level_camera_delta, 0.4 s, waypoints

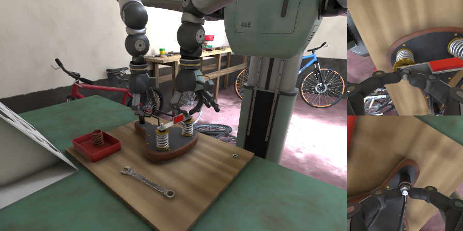R -116 279 666, -1 100 0, 18 0 98, 7, tips 0 -13 129, 23 100 131, 0 12 130, -23 99 132. L 46 251 582, 0 100 1, -87 0 -48, 9, tips 0 14 129, 23 -99 132, 0 -13 131, -23 -99 132. Base. Camera 368, 0 40 92, 100 0 0

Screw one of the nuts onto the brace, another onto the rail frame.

R500500500500524500493t500502499i500496504m500495498r500496504 L500501500500499500491t500496498i500505504m500507497r500501501 B500500500
